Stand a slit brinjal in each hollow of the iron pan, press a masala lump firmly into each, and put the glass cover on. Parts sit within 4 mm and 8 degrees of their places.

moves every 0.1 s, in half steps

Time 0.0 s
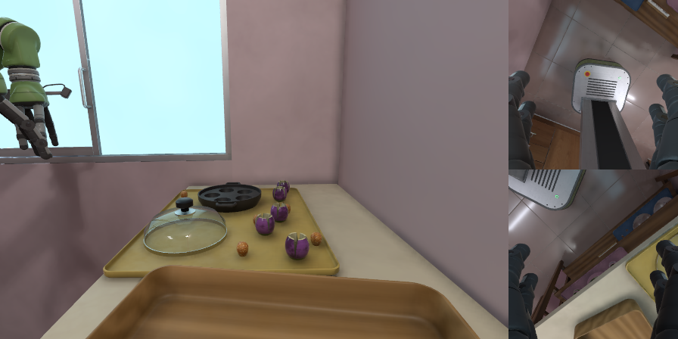C511 R395514352499600508564494577126t518426647i518574647m482574647r482426647e333479311 L363514420509600497547493412126t518574647i518426647m482426647r482574647e290482401

R498500499 L498500499
B503498499
B511493496
B521486492
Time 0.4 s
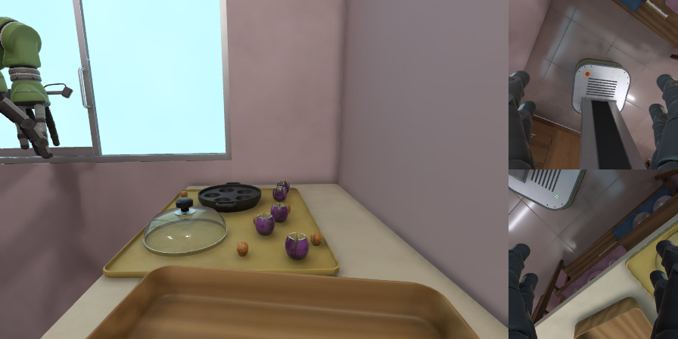C511 R397514351500600508565494576126t518426647i518574647m482574647r482426647e335479311 L366514419510599497547493412126t518574647i518426647m482426647r482574647e292482401

B531478488
B540472484
B547467481
L508500496 B552464479
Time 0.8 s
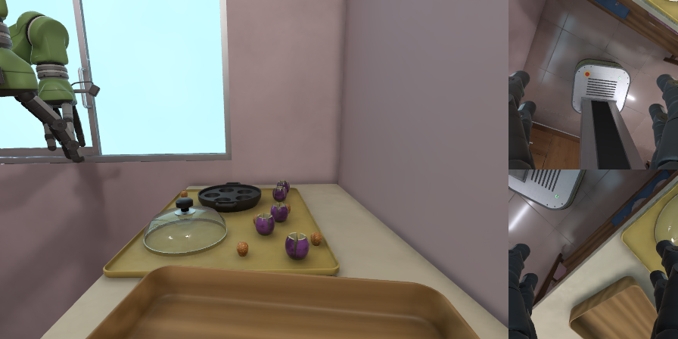C511 R419514340500600508568495573126t518426647i518574647m482574647r482426647e352479304 L391514410509600497542493410126t518574647i518426647m482426647r482574647e313482396

B554463479
B553463479
B550465480
B546468482
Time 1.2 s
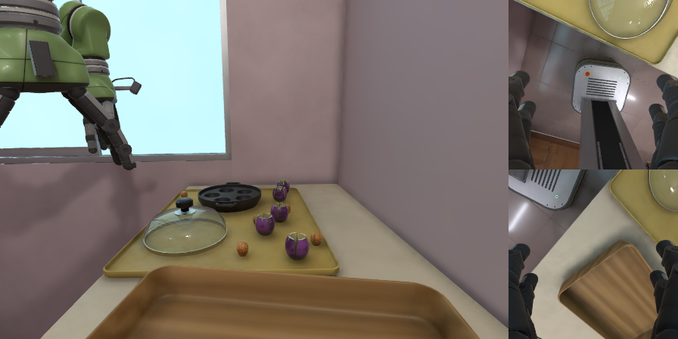C511 R445515326500600508573495569126t518426647i518574647m482574647r482426647e376479294 L421514398508600496537493407126t518574647i518426647m482426647r482574647e342482388

B540472484
B532478487
B522485491
B511492496
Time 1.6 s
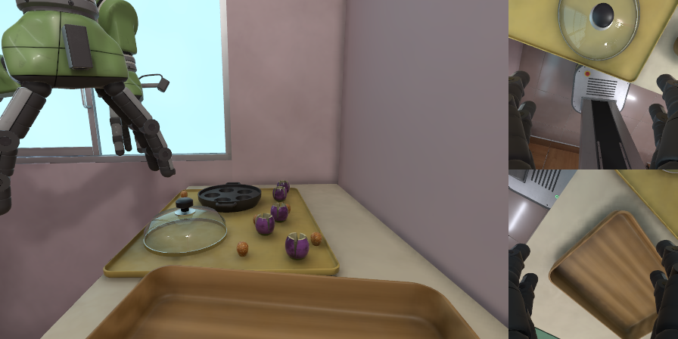C511 R459515317500600508575495566126t518426647i518574647m482574647r482426647e390479287 L438514389508600496534494406126t518574647i518426647m482426647r482574647e360482382

hold
hold
hold
R502500500
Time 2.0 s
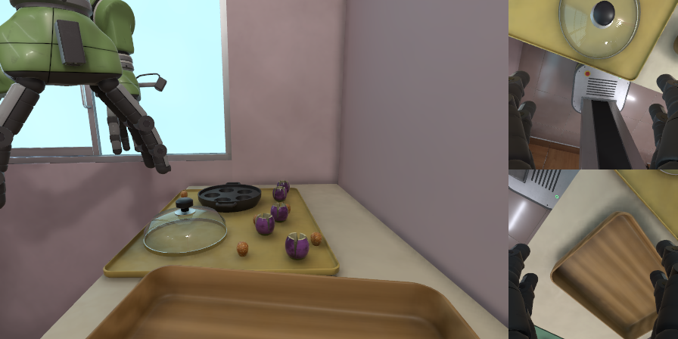C511 R457514318501600508575494566126t518426647i518574647m482574647r482426647e390479286 L436514390509600496534493406126t518574647i518426647m482426647r482574647e361482382

hold
hold
hold
hold
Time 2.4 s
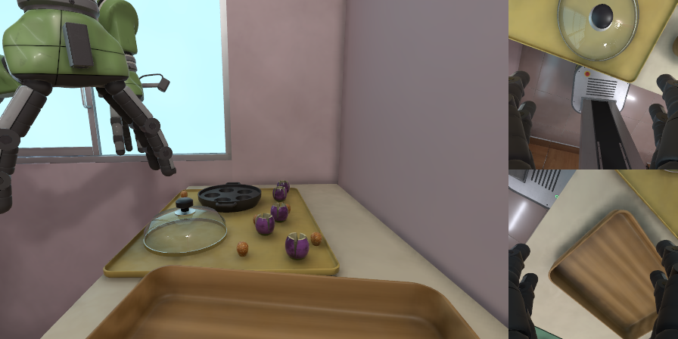C511 R458515318500600508575495566126t518426647i518574647m482574647r482426647e391479286 L437514390508600496534493406126t518574647i518426647m482426647r482574647e362482382

hold
hold
R505486503501500496500 L514496503t500497500i500504500m500504500r500496500
R517474506504500491500e509508504 L536494506500500498500t500491500i500509500m500509500r500491500e516496501
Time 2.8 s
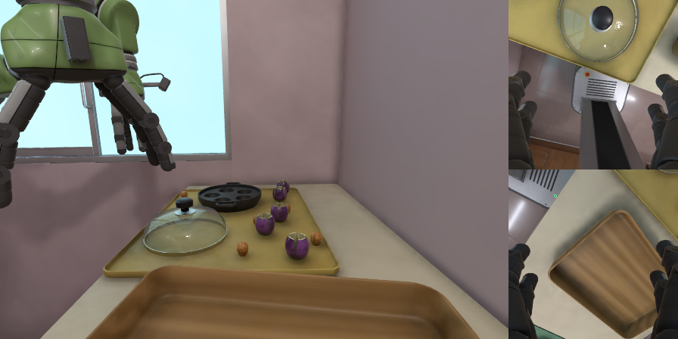C511 R459512318502600509575493566126t518426647i518574647m482574647r482426647e391479287 L439514390509600496534493406126t518572647i518429647m482429647r482571647e363482382

R527458510505500485500e507508504 L561490511503500497500t500488500i500512500m500512500r500488500e556500508
R532446513508500481500e515502505 L580488517503500495500t500490500i500511500m500511500r500489500e541504507
R534434513509500477500 L595484523504500493500t500493500i500511500m500511500r500489500
R530432513509500477500 L603484524506500493500t500494500i500511500m500511500r500489500
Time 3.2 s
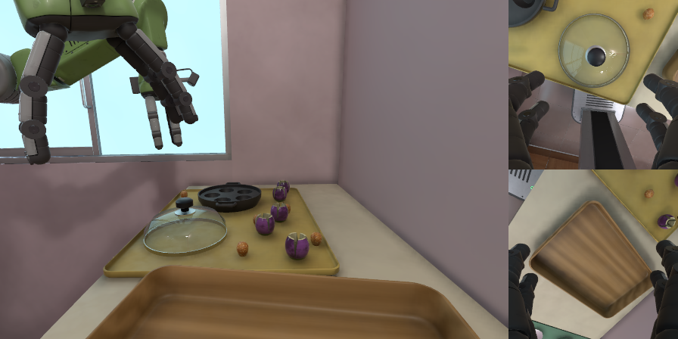C511 R466501321517598514573478565126t518426647i518574647m482574647r482426647e394479288 L457511394512599498534494406100t518559647i518443647m482443647r482557647e376479384

R526432512509500477500 L607482525506498491500t500495500i500511500m500511500r500489500
R523434509509500479500 L607482525506498489500t500494500i500511500m500511500r500489500
R517446506506500483500 L609482528506500489500t500493500i500511500m500511500r500489500
R511462504505500487500 L607484527507500487500t500492500i500511500m500511500r500489500
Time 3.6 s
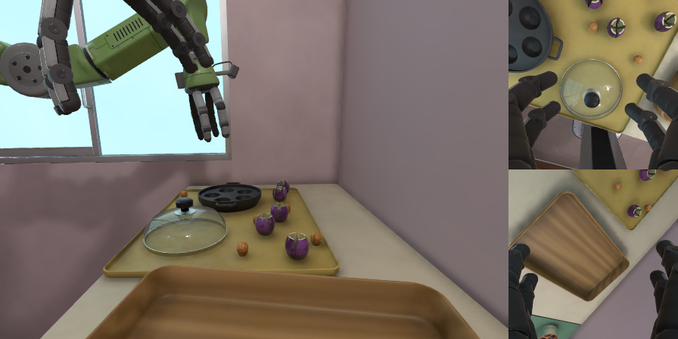C511 R471488323530594519569465564126t518426647i518574647m482574647r482426647e397478289 L480508400517598503534497406079t518551647i518456647m482456647r482544647e397477387

R503478503 L607484527507500487500t500491500i500512500m500512500r500488500
L607484527507500487500t500491500i500505500m500505500r500495500
L607484527507498487500t500491500i500505500m500505500r500495500
R498500500 L605486527507498485500t500491500i500503500m500503500r500497500
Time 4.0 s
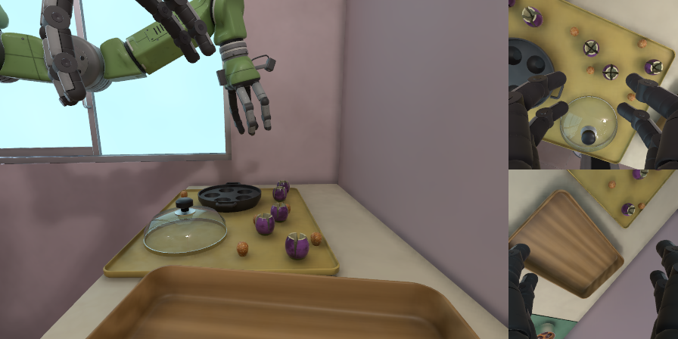C511 R472486323532593520568463563126t518426647i518574647m482574647r482426647e398478289 L503505406524597507535499406059t518540647i518465647m482465647r482535647e415474390

L597488525507500485500t500499499i500505499m500505499r500495499
L585490524507500487500t500496499i500511498m500511498r500489498
L565494520504500489500t500496500i500501500m500501500r500499500
L544496514504500491500t500495500i500503500m500503500r500497500
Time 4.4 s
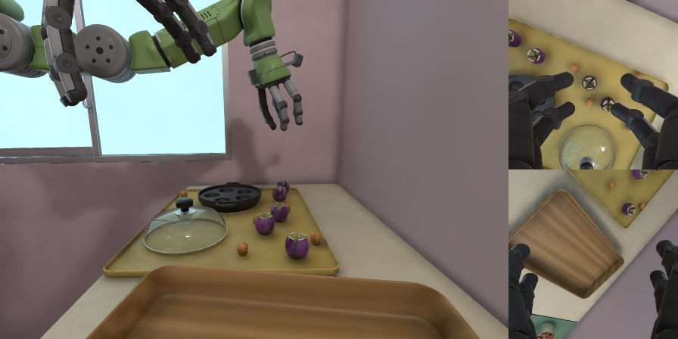C511 R472487323531593520568463563126t518426647i518574647m482574647r482426647e398478289 L520504411530595511535500406048t518535646i518471646m482471646r482529646e427469392

L520498504i500495501m500495501r500505501
L504498501
hold
Le502516502
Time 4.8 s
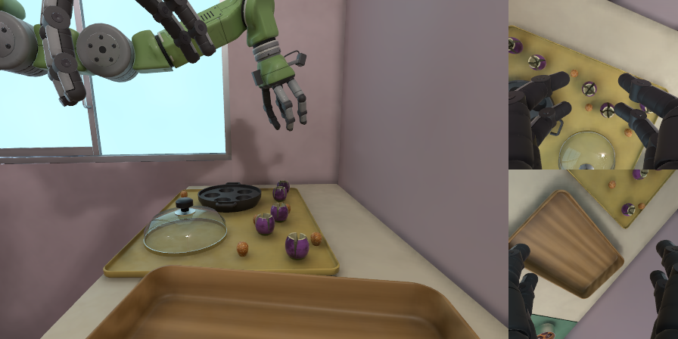C511 R472487323531593520568463564126t518426647i518574647m482574647r482426647e398478289 L522504411532594512535500406050t518533646i518467647m482467647r482533647e429468392

hold
hold
L498500500
R498506500e502498500 L498506500e502512500
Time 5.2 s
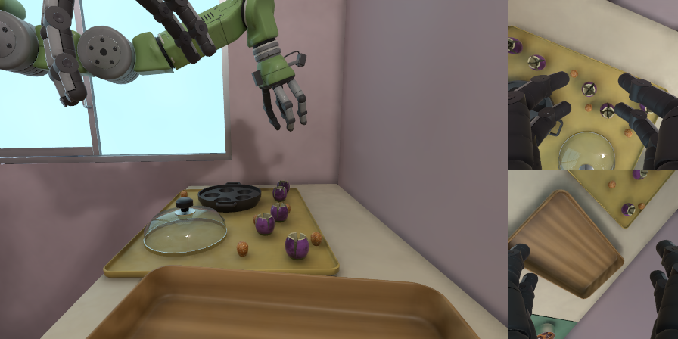C511 R472487323531593520568463563126t518426647i518574647m482574647r482426647e398478289 L522504411532594512535500406050t518533646i518467647m482467647r482533647e429469392

R496518499e500518498 L496518499e502524500
R496530499e502536500 L496530499e500534500
R498542500e504548501 L498542500e502544500
R500552500e502554500 L500552500e502552500
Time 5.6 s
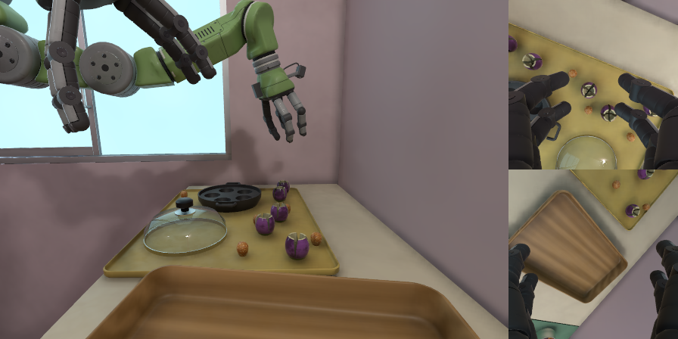C511 R472494323531593520568463564126t518426647i518574647m482574647r482426647e397485289 L522512411532594512535500406050t518533646i518467647m482467647r482533647e429476392

R498560500e500560500 L498560500e500556500
R498556500e500556500 L498554500e498552500
R498550500e500552500 L498548500e500548500
R496544499e502546500 L498542500e500544500
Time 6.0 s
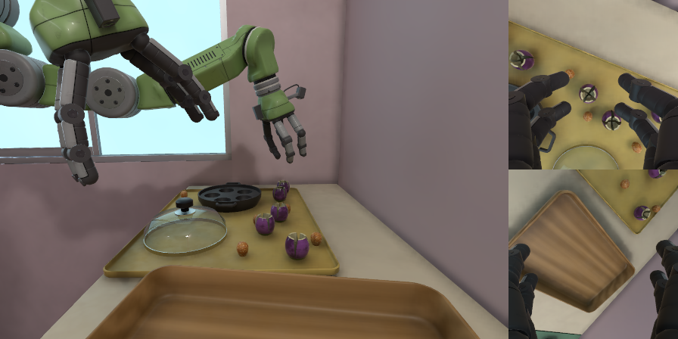C511 R472506323532593520568463563126t518426647i518574647m482574647r482426647e397497289 L522524411532594512535500406050t518533646i518467647m482467647r482533647e429488392

R496540499e502544500 L496542499e500544500
R498542500e502544500 L498542500e500544500
R500544500e502544500 L498544500e502544500
R498542500e500544500 L498540500e502542500
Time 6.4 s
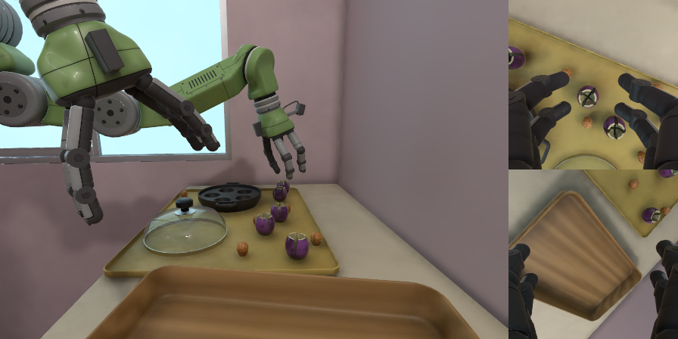C511 R472516323532593520568463564126t518426647i518574647m482574647r482426647e397506289 L522533411532594512535500406050t518533646i518467647m482467647r482533647e429497392

R498540500e500544500 L498540500e500542500
R498540500e500542500 L498540500e500542500
R498534500e502536500 L498534500e502538500
R498522500e504526501 L498520500e504528501
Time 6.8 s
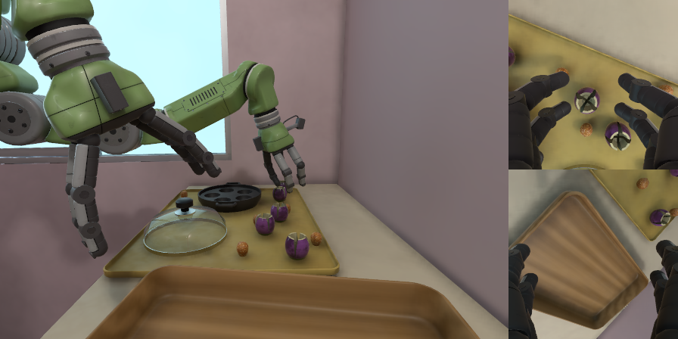C511 R472523323532593520568463563126t518426647i518574647m482574647r482426647e397514289 L522540411532594512535500406050t518533646i518467647m482467647r482533647e429506392

hold
Re502504500 Le502502500
hold
hold
hold
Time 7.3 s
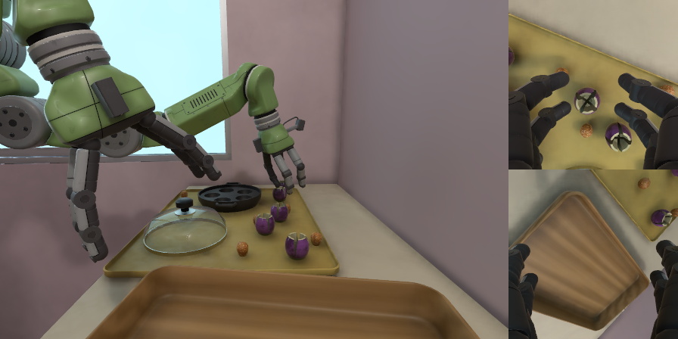C511 R472524323532593520568463564126t518426647i518574647m482574647r482426647e398516289 L522541411532594512535500406050t518533646i518467647m482467647r482533647e429507392

L493520503
L489538506
L488554508
L490554506
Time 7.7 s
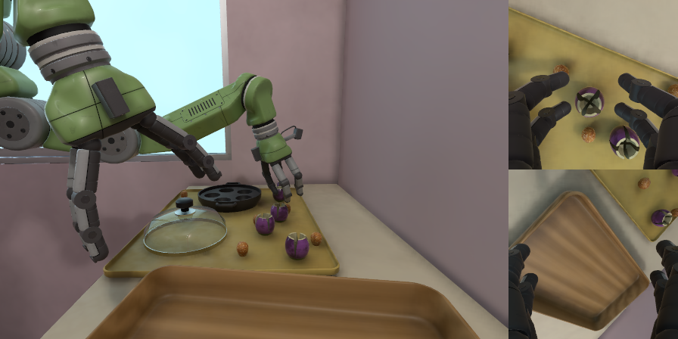C511 R472524323531593520568463564126t518426647i518574647m482574647r482426647e398516289 L520548412532594512535500406050t518533646i518467647m482467647r482533647e427511393

L491548504
L496532501t500498500i500503500m500503500r500497500
L498518500t500492500i500509500m500509500r500491500
L498508500500500498500t500489500i500512500m500512500r500488500
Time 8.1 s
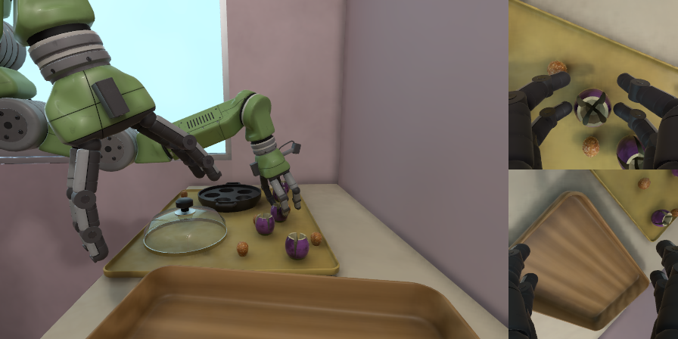C511 R472524323531593520568463564126t518426647i518574647m482574647r482426647e398516289 L520556413532594512535500406045t518530646i518470647m482470647r482530647e425515393

Lt500488500i500512500m500512500r500488500
Lt500489501i500511500m500499500r500500499
Lt500500499i500502499m500506498r500494498
Lt500500498i500504497m500512496r500488496
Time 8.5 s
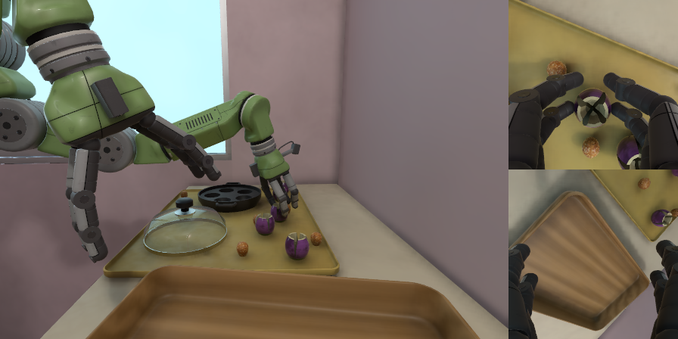C511 R472524323531593520568463563126t518426647i518574647m482574647r482426647e398516289 L520556413533594512535500406020t518518647i518482647m482472647r482528647e425515393

Lt500498497i500507496m500516495r500484496
Lr500484496
Lm500515496
hold
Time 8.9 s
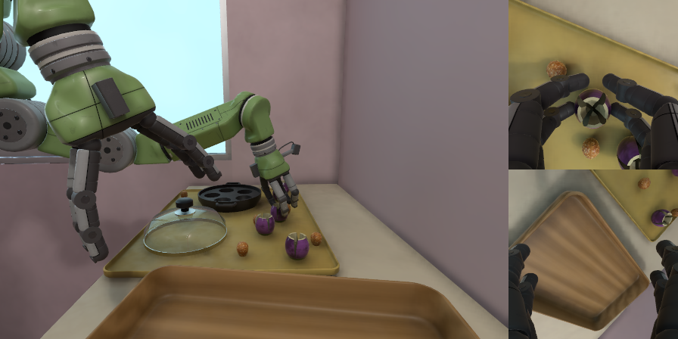C511 R472524323531593520568463563126t518426647i518574647m482574647r482426647e398516289 L520556413533594512535500406011t518516644i518489643m482473647r482526647e425515393

hold
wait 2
L496480501
L486462507500498500500
L462450525500492500500
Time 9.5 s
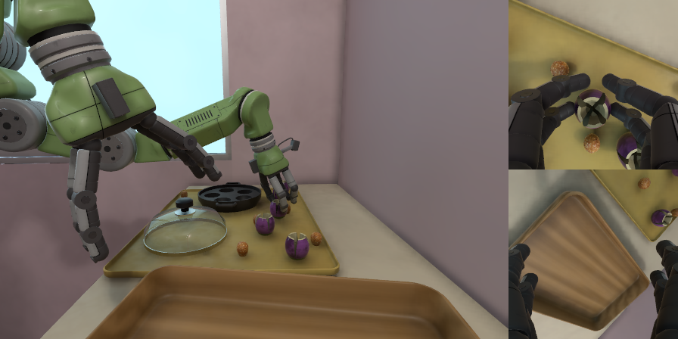C511 R472524323531593520568463564126t518426647i518574647m482574647r482426647e398516289 L519553413533594512535500406011t518516644i518489643m482473647r482526647e425514393

R496498499 L435452543500486500500
L419458554500484500500
L409466560500482502500
L407476562500482502500
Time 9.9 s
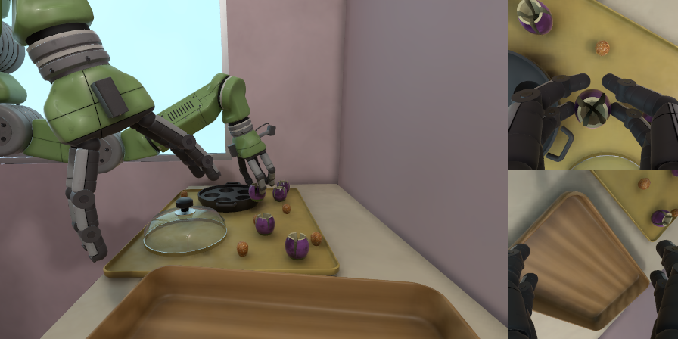C511 R472524323531593520568463564126t518426647i518574647m482574647r482426647e398516289 L503544424532594515545499411011t518516644i518489643m482473647r482526647e415516396

L407486562500482502500
L411496561502482502500
L416506558502482502500
L435516545500486502500
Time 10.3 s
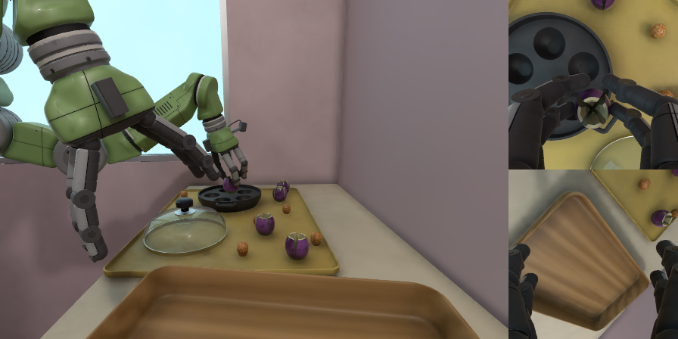C511 R472524323531593520568463564126t518426647i518574647m482574647r482426647e398516289 L487543435530594519555499416011t518516644i518489643m482473647r482526647e403520397

L455522529500490502500
L477516513
hold
hold
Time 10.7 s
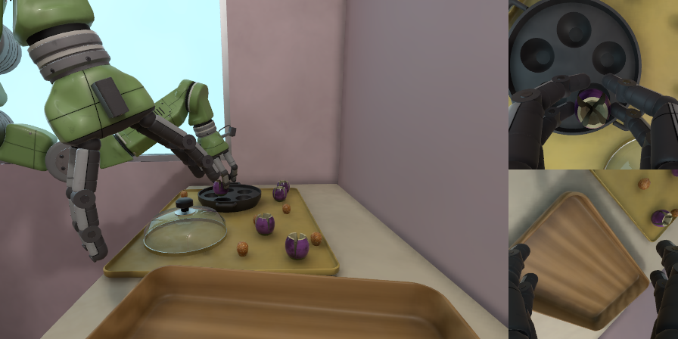C511 R472524323531593520568463564126t518426647i518574647m482574647r482426647e398516289 L479546441528594520560500420011t518516644i518489643m482473647r482526647e399522398

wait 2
L498498500
hold
L498496500
hold
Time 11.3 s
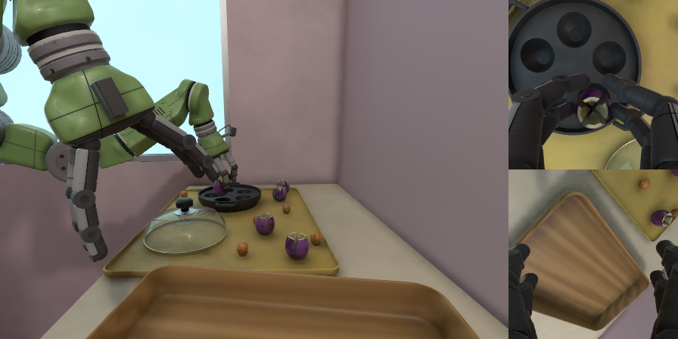C511 R472524323531593520568463564126t518426647i518574647m482574647r482426647e398516289 L479546441528594520560500420011t518516644i518489643m482473647r482526647e400522398

hold
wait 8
L498508498
L500518498
L500528498
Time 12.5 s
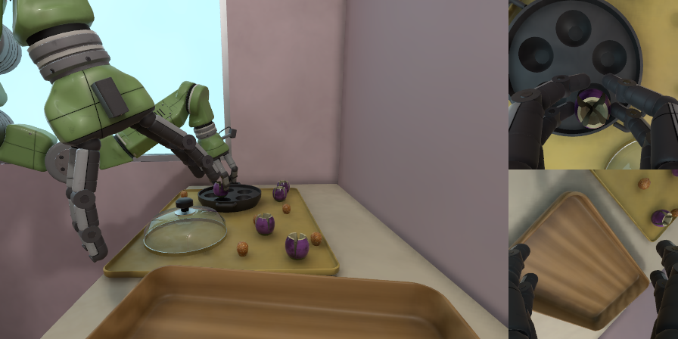C511 R472524323531593520568463564126t518426647i518574647m482574647r482426647e398516289 L479548441527594520560500420011t518516644i518489643m482473647r482526647e399523397

L500530498i500499500r500486496
L500526500t500504501i500495501m500510497r500490497
L500518500t500510502i500487503m500502499r500498499
L498512500t500514503i500482504m500497500r500504500
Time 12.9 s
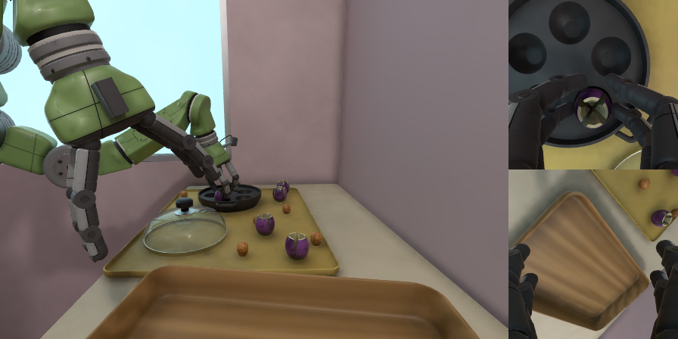C511 R472524323531593520568463564126t518426647i518574647m482574647r482426647e398516289 L479554441528594520560500420020t518520645i518484644m482473647r482527647e398525397

L498506500i500485503m500496500r500504500
L498502498r500504500
Lt500502500r500502500
hold
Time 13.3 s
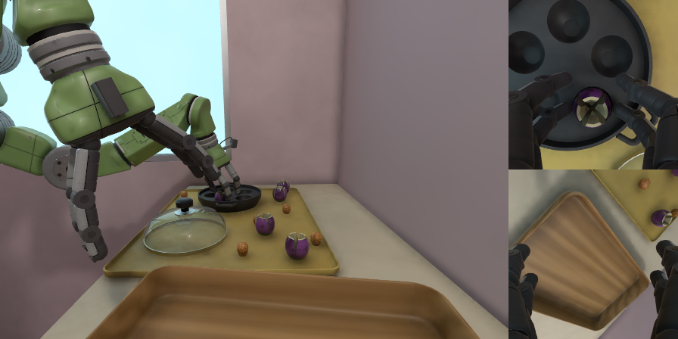C511 R472524323531593520568463564126t518426647i518574647m482574647r482426647e398516289 L479555441528594520560500420044t518530647i518470647m482469647r482531647e398525397

hold
L498480500
L499462496500502498500
L511446478500508498500
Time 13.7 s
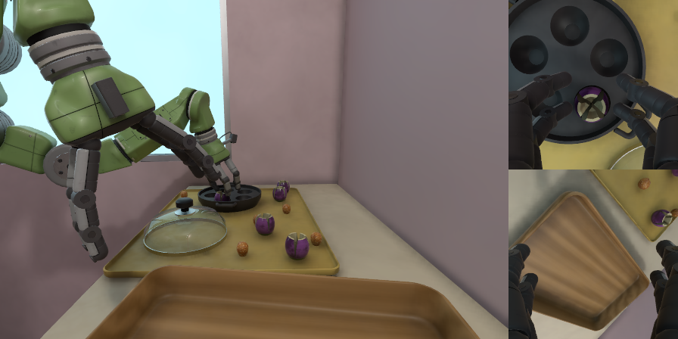C511 R472524323531593520568463564126t518426647i518574647m482574647r482426647e398516289 L479551440528594520559500419045t518531647i518470647m482469647r482531647e399524397

L526446455500516500500t500502500i500497500m500498500r500502500
L541458431500524502500
L549480414500528502500
L552494409500530500500
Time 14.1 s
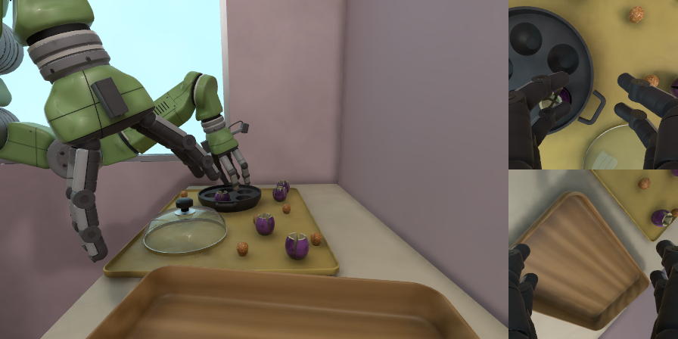C511 R472524323531593520568463564126t518426647i518574647m482574647r482426647e398516289 L489543425531594515544500410049t518533647i518467647m482467646r482533647e404520395

L554502409500532500500
L554506409500532500500
L552508409498532500500
L550508413498530500500
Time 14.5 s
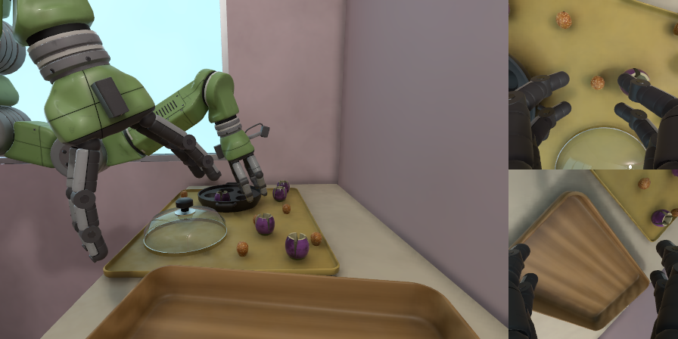C511 R472524323532593520568463564126t518426647i518574647m482574647r482426647e398516289 L501545405532594508522500402050t518533647i518467647m482467646r482533647e410518390

L548506420498528500500
L536504438498522500500
L525500458500516498500
L511500478
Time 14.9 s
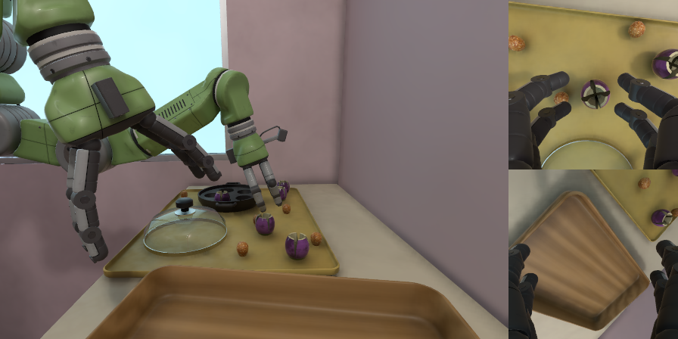C511 R472524323531593520568463563126t518426647i518574647m482574647r482426647e398516289 L508546393533594503507501400050t518533647i518467647m482467646r482533647e416516387

hold
L498498500
hold
L500500500
L502512500
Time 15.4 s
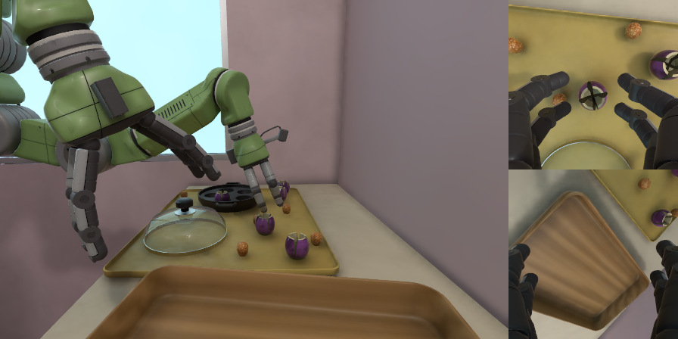C511 R472524323531593520568463564126t518426647i518574647m482574647r482426647e398516289 L508546393533594503507500400050t518533647i518467647m482467646r482533647e416516386

L504526501
L504536501498500500500
L504538501
L502530500
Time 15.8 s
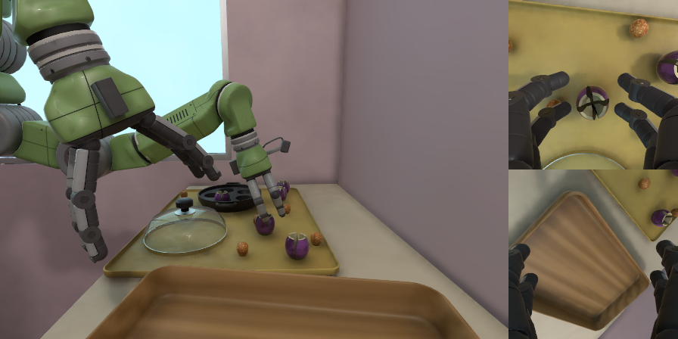C511 R472524323531593520568463563126t518426647i518574647m482574647r482426647e398516289 L510553393533594502507500400050t518533647i518467647m482467646r482533647e416519387

L500522500t500497500i500503500m500503500r500497500
L498512500t500491500i500509500m500508500r500492500
L498506500t500488500i500512500m500512500r500488500
L498500500t500488500i500512500m500512500r500488500
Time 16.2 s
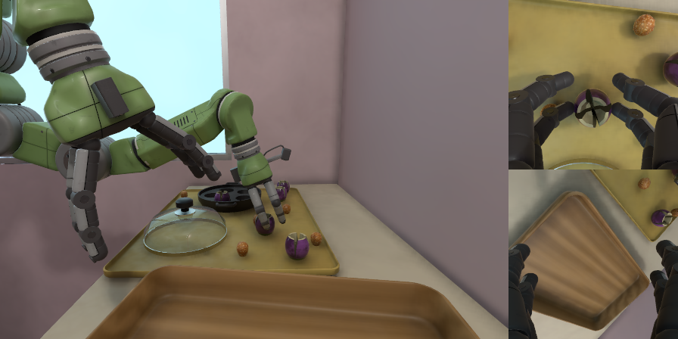C511 R472524323531593520568463563126t518426647i518574647m482574647r482426647e398516289 L510556393533594502507500400035t518525647i518474647m482472647r482528647e416520387

Lt500494500i500506500m500502500r500498500
Lt500499499i500503499m500506498r500493498
Lt500498498i500506497m500512496r500488496
Lt500496497i500508496m500515495r500485495
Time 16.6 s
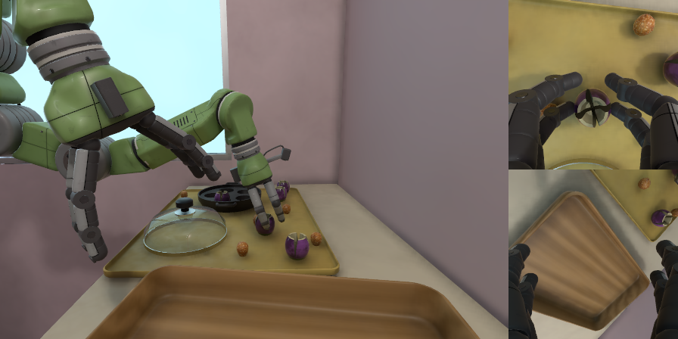C511 R472524323531593520568463563126t518426647i518574647m482574647r482426647e398516289 L510556393533594502507500400021t518519646i518482646m482473647r482527647e416520386

hold
hold
hold
hold
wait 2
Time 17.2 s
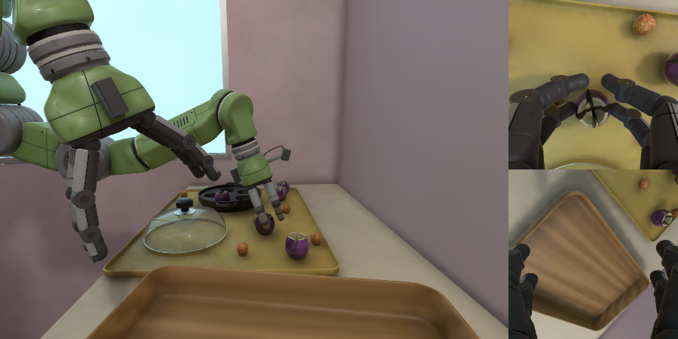C511 R472524323531593520568463563126t518426647i518574647m482574647r482426647e398516289 L510556393533594502507500400011t518515644i518488643m482474646r482526647e415520386

L498482502
L496462507
L490446528500498500500
L482444553500494500500
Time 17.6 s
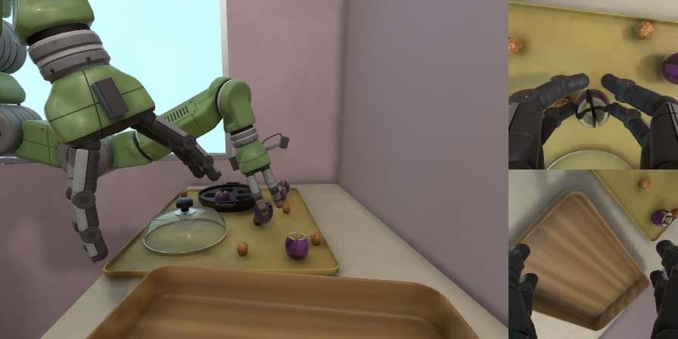C511 R472524323531593520568463563126t518426647i518574647m482574647r482426647e398516289 L509548397534594503508500400011t518515644i518488643m482474646r482526647e416518387

L475452576500490500500
L472462590500488500500
L471474596500488500500
L471484598502488502500
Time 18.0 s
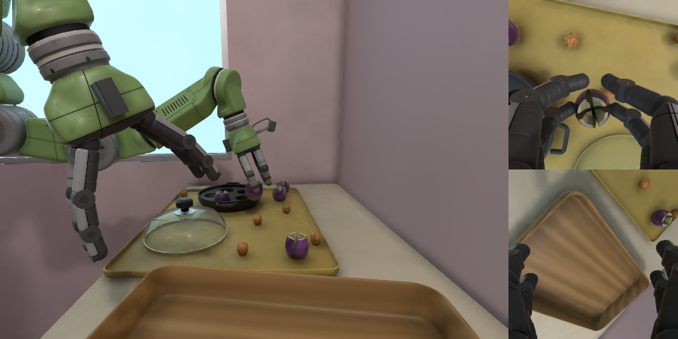C511 R472524323531593520568463564126t518426647i518574647m482574647r482426647e398516289 L503541416534594505517499401011t518515644i518488643m482474646r482526647e415515394

L470492600502488502500
L473498598500488500500
L474510593500488500500
L474518584502490500500
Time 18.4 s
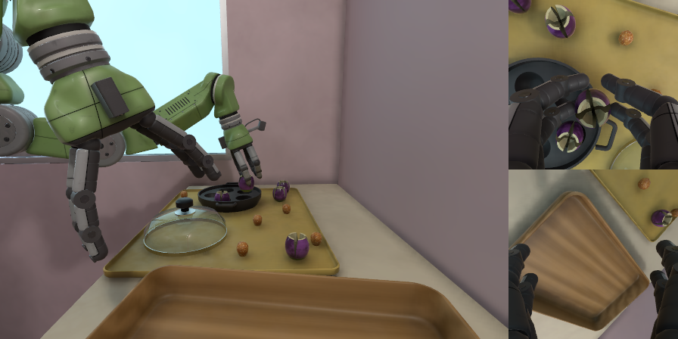C511 R472524323531593520568463564126t518426647i518574647m482574647r482426647e398516289 L498542437532594508525499403011t518515644i518488643m482474646r482526647e413514402

L480520563502492500500
L487520540
L492512519
hold
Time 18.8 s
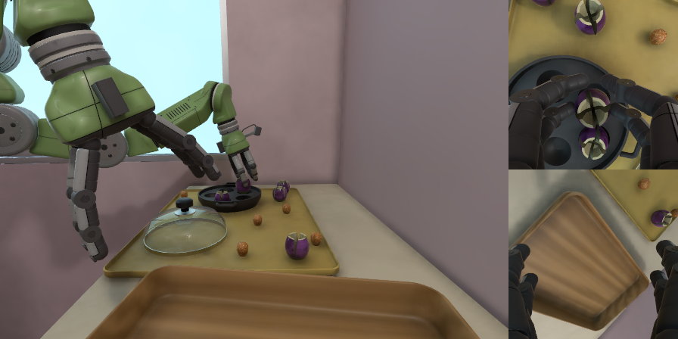C511 R472524324531593520568463564126t518426647i518574647m482574647r482426647e398516289 L496546445532594509527500404011t518515644i518488643m482474646r482526647e412515405

hold
L498498498
hold
hold
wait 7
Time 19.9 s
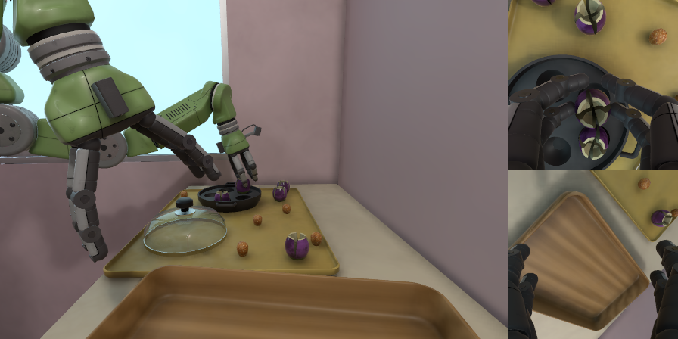C511 R472524323531593520568463564126t518426647i518574647m482574647r482426647e398516289 L495546445532594509527500404011t518515644i518488643m482474646r482526647e412515405

L500508498500498500500
L500518498
L500526498
L498530498r500487496
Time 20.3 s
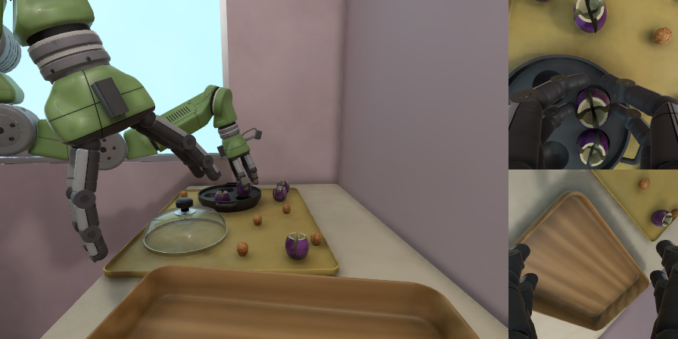C511 R472524323531593520568463564126t518426647i518574647m482574647r482426647e398516289 L496550444532594509528500404011t518515644i518488643m482474646r482526647e412517405

L498526498t500504501i500495501m500509497r500491497
L498518500t500511502i500487503m500502499r500499499
L498512500t500514503i500483504m500496500r500504500
L498508500t500511502i500486503m500496500r500504500
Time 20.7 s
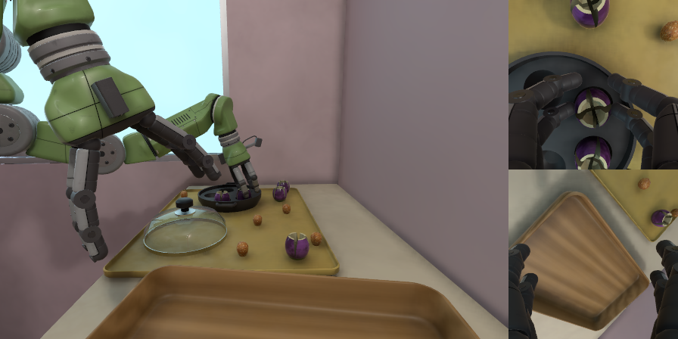C511 R472524323531593520568463564126t518426647i518574647m482574647r482426647e398516289 L496555444532594509528500404031t518525646i518478646m482472646r482528646e411519404

Lt500506501m500496500r500504500
Lm500498500r500502500
hold
hold
